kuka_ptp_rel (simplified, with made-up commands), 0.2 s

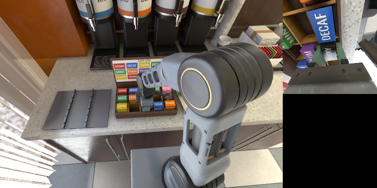R joints -20 11 130 0 39 -70, 377 113 65, 0 0 -100, -100 0 0, 35. Torso joints 496. Base. Head -4 53. Camera 14 161 646, 60 -4 -80, -7 -100 0

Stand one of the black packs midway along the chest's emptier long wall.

GRIP(47.3)
